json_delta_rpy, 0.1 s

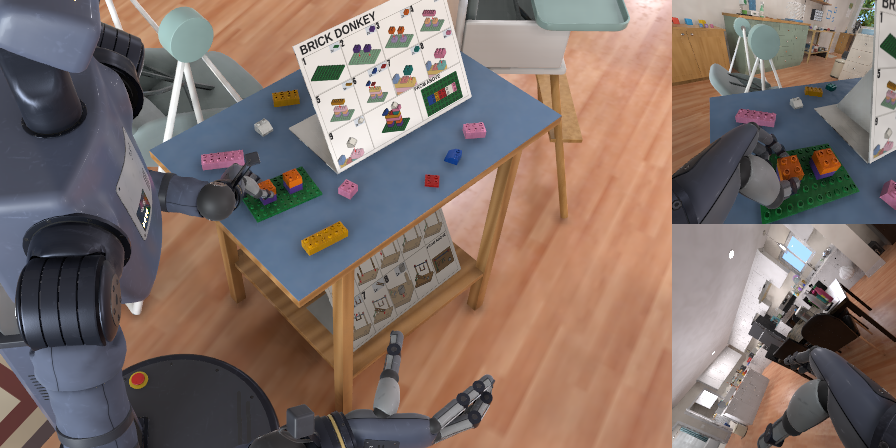R 493 -320 1154, 60 80 7, 80 -60 -5, 96, tips 15 -12 123, 21 106 124, 4 106 125, -13 107 122, -28 104 102. L 282 349 759, 61 26 -75, 43 -90 3, 15, tips 18 -25 124, 17 -65 125, 6 -45 63, -10 -43 56, -22 -42 51. Base. Camera 330 -738 1936, 6 63 -77, 99 -11 -1

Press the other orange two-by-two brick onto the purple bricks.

{"left": {"position": {"x": 0.0, "y": 0.1, "z": 3.4}, "grip": 0.00}}
